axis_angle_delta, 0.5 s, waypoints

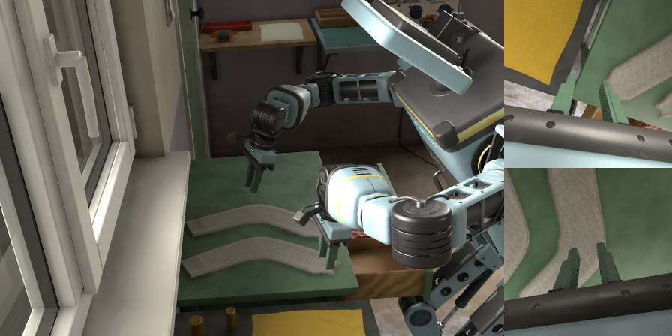R 566 -223 192, 29 7 -95, 28 -96 1, 26. L 435 139 195, 11 -3 -99, 11 -99 4, 34. Base. Camera 683 1229 1058, -7 -87 -49, -99 11 -6

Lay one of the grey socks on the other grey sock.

right position: 13.2 5.7 -2.4; rotation: 0.20 -0.91 -0.36 11.1
left position: -2.8 -17.5 -2.5; rotation: -0.07 0.15 0.99 33.9
base: 0.0 0.0 0.0
